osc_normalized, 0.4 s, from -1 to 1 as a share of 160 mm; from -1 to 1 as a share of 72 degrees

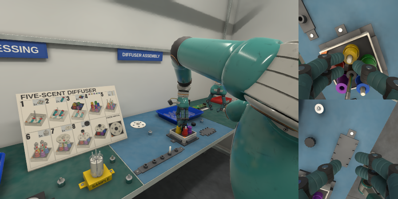R 395 -329 149, 0 1 -100, -91 -42 0, 19, tips 0 -19 146, 12 18 147, -12 18 147. L 455 -86 91, -9 9 -99, 89 -44 -12, 11, tips 0 15 145, 12 -14 147, -12 -13 146. Base. Camera 2 522 436, 74 -61 -28, -63 -78 5

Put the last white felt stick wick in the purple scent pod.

[-0.015, 0.494, -0.084, -0.003, 0.008, -0.092, 0.76, 0.000, 0.007, 0.000, 0.000, -0.009, -0.002, 0.000, -0.007, 0.000, 0.000, 0.016, 0.117, 0.000, 0.000, 0.000, 0.72, 0.000, 0.035, 0.002, 0.000, -0.022, -0.001, 0.000, -0.030, 0.000, 0.000, 0.000, 0.000]
